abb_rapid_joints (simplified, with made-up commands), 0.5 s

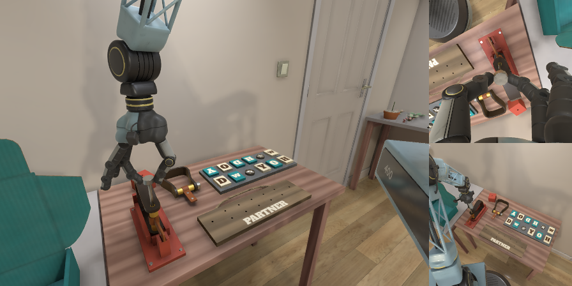R joints -8 34 -12 111 15 35 -40, 677 -10 216, 2 3 -100, 90 43 3, 24, tips 0 -25 176, 30 97 176, 0 23 178, -30 98 175. Torso joints 572. Camera 335 353 497, 36 -85 -38, -92 -38 -2
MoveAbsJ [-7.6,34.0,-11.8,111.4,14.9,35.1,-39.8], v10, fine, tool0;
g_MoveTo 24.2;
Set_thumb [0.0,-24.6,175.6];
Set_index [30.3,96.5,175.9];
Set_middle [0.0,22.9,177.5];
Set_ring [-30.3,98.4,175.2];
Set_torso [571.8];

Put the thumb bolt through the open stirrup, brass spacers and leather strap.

MoveAbsJ [-6.5,36.6,-10.6,111.6,15.6,32.1,-40.6], v60, fine, tool0;
g_MoveTo 9.7;
Set_thumb [0.0,-16.8,173.4];
Set_index [30.3,96.6,175.9];
Set_middle [0.0,11.6,173.7];
Set_ring [-30.3,98.6,175.1];
